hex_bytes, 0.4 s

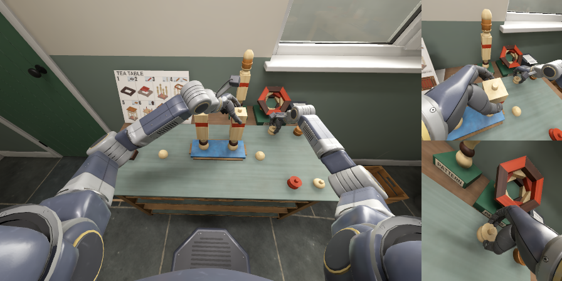R 361 588 558, 0 100 0, 2 0 100, 42, tips 14 17 124, 23 74 125, 6 74 125, -10 43 56, -22 42 51. L 109 375 430, 64 76 -3, -4 -1 -100, 62, tips 16 -8 124, 24 -85 125, 6 -85 125, -10 -42 58, -22 -41 53. Base. Camera 636, 0 78 62, 100 0 0

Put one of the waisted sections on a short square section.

800803790800800800B728008008008008008008008008008008008008008008008527FF79E80080080053C8008008007FE7FA8008007F180080180783E80380A839800800800
